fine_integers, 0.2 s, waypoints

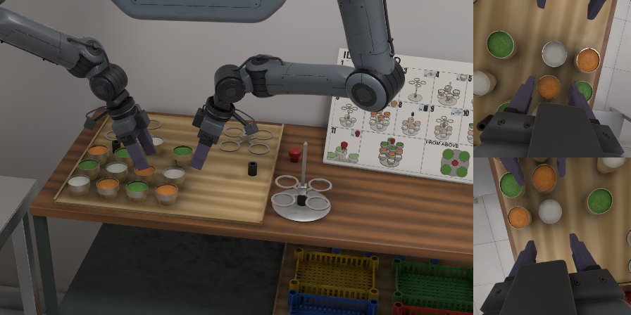R 221 23 103, 4 34 -94, 99 -11 0, 63. L 236 155 85, -5 -38 -92, -99 11 0, 63. Base. Camera -1400 -122 1057, 86 3 -51, 4 -100 2
22083,2261,10339,-21530,-19251,-3743,6291,23593,15494,8535,18776,-21025,3752,6292,0,0,0

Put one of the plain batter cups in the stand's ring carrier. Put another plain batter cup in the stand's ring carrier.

22639,6612,8429,-21543,-19244,-3779,6291,24195,20413,7997,18980,-21226,3432,6292,-2,18,-1
